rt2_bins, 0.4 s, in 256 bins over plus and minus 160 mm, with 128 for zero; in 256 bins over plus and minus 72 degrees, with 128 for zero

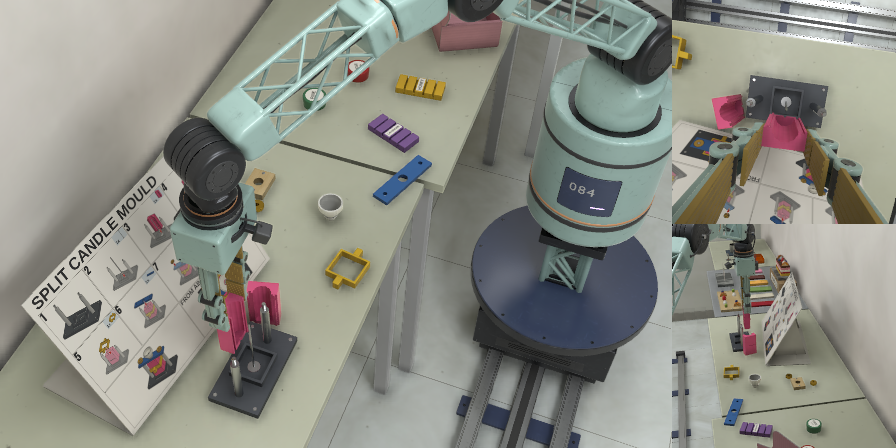R 878 -499 190, -1 0 -100, 100 0 -1, 54. Base. Camera 1635 -8 1419, -61 -24 -76, -37 93 0

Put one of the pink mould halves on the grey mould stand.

0 128 135 98 129 128 128 188 128 128 128
